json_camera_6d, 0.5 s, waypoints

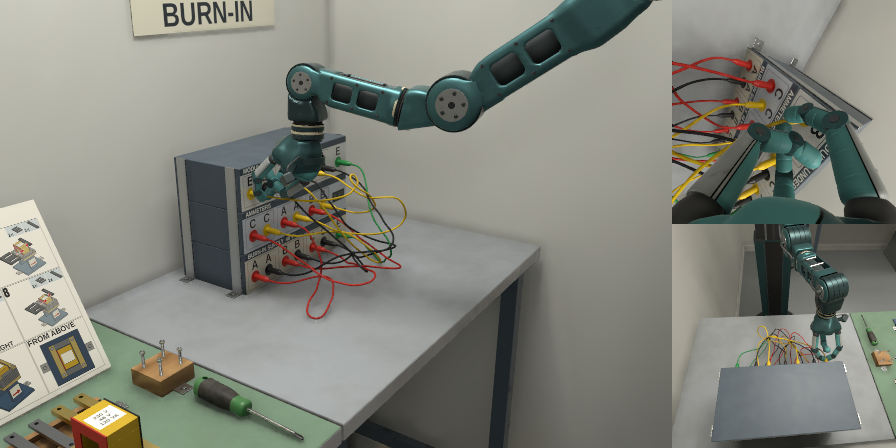R -132 -51 1290, -55 63 55, -61 -75 25, 16, tips 0 29 106, 8 4 148, -9 5 149. Base. Camera 1441, -1 -94 -34
{"arm": {"position": [-0.132, -0.051, 1.290], "rotation": [-0.572, 0.197, -0.796, -0.609, -0.752, 0.251], "gripper": 0.016, "thumb": [0.000, 0.029, 0.106], "index": [0.008, 0.004, 0.148], "middle": [-0.009, 0.005, 0.149]}, "base": [0.000, 0.000, 0.000]}

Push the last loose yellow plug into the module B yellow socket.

{"arm": {"position": [-0.130, -0.052, 1.289], "rotation": [-0.572, 0.196, -0.797, -0.602, -0.760, 0.245], "gripper": 0.021, "thumb": [0.000, 0.030, 0.106], "index": [-0.013, -0.007, 0.133], "middle": [0.011, -0.006, 0.134]}, "base": [0.000, 0.000, 0.000]}
